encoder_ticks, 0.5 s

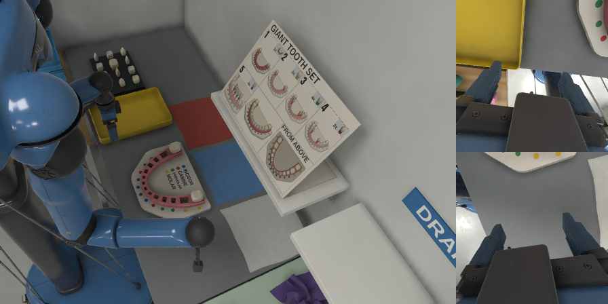R joints 27 -11 117 21 -114 -106, 340 -264 138, 2 36 -93, 100 -5 0, 94. L joints 11 -37 135 0 -98 -11, 210 240 128, 0 0 -100, 0 -100 0, 94. Torso joints 772. Base. Camera 163 -695 1252, 30 50 -81, 92 -38 10
2351,1928,3379,2288,755,840,94,2173,1628,3582,2048,934,1924,94,772,0,0,2048

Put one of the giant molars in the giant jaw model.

2350,1929,3378,2288,755,840,94,2224,1691,3563,2048,891,1937,94,772,0,0,2048
